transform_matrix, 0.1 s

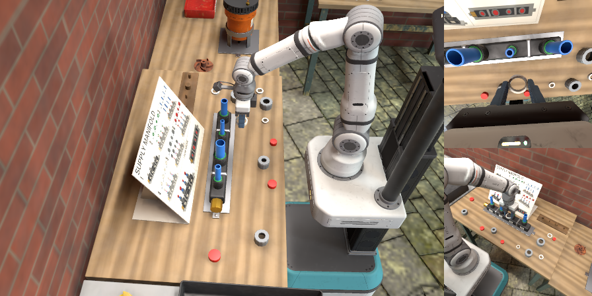R 419 -87 161, 0 -1 -100, -5 -100 1, 42. Base. Camera 476 941 1276, 1 -63 -78, -100 -2 1
matrix: 0.999 -0.047 0.001 0.419 -0.047 -0.999 -0.010 -0.087 0.002 0.010 -1.000 0.161; gripper: 0.042
base: 0.000 0.000 0.000

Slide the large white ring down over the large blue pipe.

matrix: 0.999 -0.046 0.003 0.451 -0.046 -0.999 -0.004 -0.042 0.003 0.004 -1.000 0.179; gripper: 0.037
